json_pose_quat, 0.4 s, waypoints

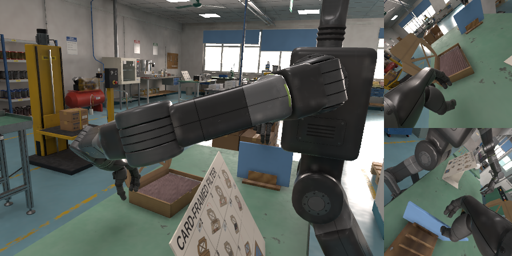R 168 -324 204, 0 0 -100, -1 100 0, 29, tips 15 25 124, 23 69 125, 6 69 125, -10 40 66, -21 39 60. L 485 187 115, -6 -11 -99, -6 99 -11, 35, tips 15 -22 124, 24 -72 126, 6 -72 125, -10 -40 66, -21 -39 59. Base. Camera 8 803 502, 40 -89 -23, -91 -41 4
{"right": {"position": [0.168, -0.324, 0.204], "rotation": [0.001, 0.004, -1.000, 0.000], "gripper": 0.029, "thumb": [0.015, 0.025, 0.124], "index": [0.023, 0.069, 0.125], "middle": [0.006, 0.069, 0.125], "ring": [-0.010, 0.040, 0.066], "little": [-0.021, 0.039, 0.060]}, "left": {"position": [0.485, 0.187, 0.115], "rotation": [0.032, 0.027, -0.998, 0.055], "gripper": 0.035, "thumb": [0.015, -0.022, 0.124], "index": [0.024, -0.072, 0.126], "middle": [0.006, -0.072, 0.125], "ring": [-0.010, -0.040, 0.066], "little": [-0.021, -0.039, 0.059]}, "base": [0.000, 0.000, 0.000]}

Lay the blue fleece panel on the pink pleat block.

{"right": {"position": [0.170, -0.326, 0.162], "rotation": [-0.003, 0.004, -1.000, -0.002], "index": [0.023, 0.069, 0.126], "middle": [0.006, 0.068, 0.125]}, "left": {"rotation": [0.033, 0.027, -0.998, 0.055], "thumb": [0.015, -0.021, 0.124]}}
